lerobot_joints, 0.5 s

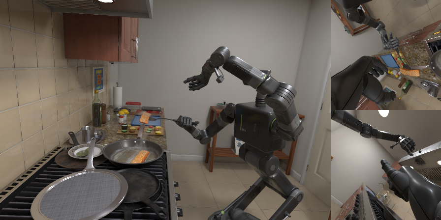R joints 24 32 -2 112 118 -57 -64, 452 -123 1029, 36 82 -44, 1 46 89, 0, tips 65 95 80, 23 47 56, 5 42 54, -12 40 51, -29 42 59. L joints 134 21 -93 57 -32 78 43, 543 1 1324, 67 -62 -41, 73 46 50, 54, tips 15 -12 124, 21 -81 126, 4 -82 125, -13 -82 122, -28 -84 109. Torso joints 243. Base. Camera 1047 914 1417, -38 -90 -22, -93 37 6
{"right_j1.pos": 23.6, "right_j2.pos": 31.8, "right_j3.pos": -2.0, "right_j4.pos": 111.8, "right_j5.pos": 117.5, "right_j6.pos": -56.6, "right_j7.pos": -63.6, "right_grip.pos": 0, "right_thumb_x.pos": 65.0, "right_thumb_y.pos": 95.3, "right_thumb_z.pos": 79.8, "right_index_x.pos": 22.6, "right_index_y.pos": 46.5, "right_index_z.pos": 56.3, "right_middle_x.pos": 4.8, "right_middle_y.pos": 41.8, "right_middle_z.pos": 54.4, "right_ring_x.pos": -12.2, "right_ring_y.pos": 39.7, "right_ring_z.pos": 51.4, "right_little_x.pos": -28.7, "right_little_y.pos": 42.0, "right_little_z.pos": 58.7, "left_j1.pos": 134.1, "left_j2.pos": 20.7, "left_j3.pos": -92.8, "left_j4.pos": 56.8, "left_j5.pos": -31.9, "left_j6.pos": 77.6, "left_j7.pos": 42.7, "left_grip.pos": 57, "left_thumb_x.pos": 15.1, "left_thumb_y.pos": -12.0, "left_thumb_z.pos": 124.3, "left_index_x.pos": 21.0, "left_index_y.pos": -81.1, "left_index_z.pos": 126.0, "left_middle_x.pos": 3.6, "left_middle_y.pos": -81.8, "left_middle_z.pos": 125.5, "left_ring_x.pos": -12.6, "left_ring_y.pos": -81.9, "left_ring_z.pos": 122.0, "left_little_x.pos": -27.5, "left_little_y.pos": -84.0, "left_little_z.pos": 109.3, "t1.pos": 242.9, "forward.pos": 0.0, "left.pos": 0.0, "turn_left.pos": 0.0}

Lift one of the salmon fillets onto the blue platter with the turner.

{"right_j1.pos": 23.8, "right_j2.pos": 31.9, "right_j3.pos": -2.0, "right_j4.pos": 111.8, "right_j5.pos": 117.4, "right_j6.pos": -56.8, "right_j7.pos": -64.1, "right_grip.pos": 0, "right_thumb_x.pos": 64.9, "right_thumb_y.pos": 95.4, "right_thumb_z.pos": 79.9, "right_index_x.pos": 22.9, "right_index_y.pos": 49.1, "right_index_z.pos": 56.1, "right_middle_x.pos": 4.7, "right_middle_y.pos": 45.2, "right_middle_z.pos": 52.3, "right_ring_x.pos": -12.8, "right_ring_y.pos": 42.2, "right_ring_z.pos": 49.4, "right_little_x.pos": -28.9, "right_little_y.pos": 43.7, "right_little_z.pos": 58.0, "left_j1.pos": 134.0, "left_j2.pos": 20.7, "left_j3.pos": -92.8, "left_j4.pos": 56.7, "left_j5.pos": -31.9, "left_j6.pos": 77.7, "left_j7.pos": 42.6, "left_grip.pos": 57, "left_thumb_x.pos": 15.0, "left_thumb_y.pos": -12.1, "left_thumb_z.pos": 124.3, "left_index_x.pos": 21.0, "left_index_y.pos": -80.9, "left_index_z.pos": 125.9, "left_middle_x.pos": 3.6, "left_middle_y.pos": -81.0, "left_middle_z.pos": 125.4, "left_ring_x.pos": -12.6, "left_ring_y.pos": -82.1, "left_ring_z.pos": 122.0, "left_little_x.pos": -27.4, "left_little_y.pos": -84.0, "left_little_z.pos": 109.3, "t1.pos": 243.0, "forward.pos": -62.6, "left.pos": -140.3, "turn_left.pos": -0.2}
